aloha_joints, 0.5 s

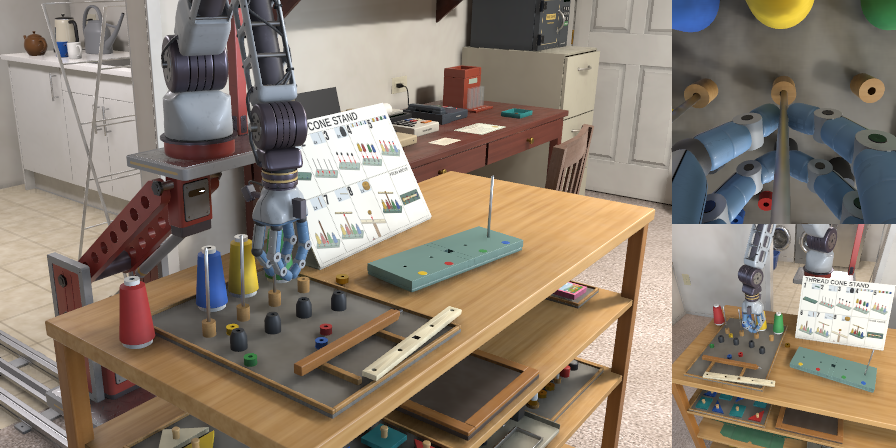R joints 26 45 108 0 27 -115, 684 -232 79, 0 0 -100, 1 100 0, 1, tips 18 -8 146, 18 9 146, -18 6 146, -18 -6 146. Torso joints 535. Base. Camera 1521 -1093 564, -61 73 -32, 77 64 0
[0.451, 0.782, 1.893, -0.004, 0.468, -2.008, 0.01, 0.018, -0.008, 0.146, 0.018, 0.009, 0.146, -0.018, 0.006, 0.146, -0.018, -0.006, 0.146, 0.535, 0.000, 0.000, 0.000]

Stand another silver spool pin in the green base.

[0.437, 0.687, 1.903, -0.004, 0.554, -1.994, 0.00, 0.018, -0.002, 0.144, 0.018, -0.001, 0.142, -0.018, -0.002, 0.142, -0.018, 0.002, 0.142, 0.535, 0.000, 0.000, 0.000]
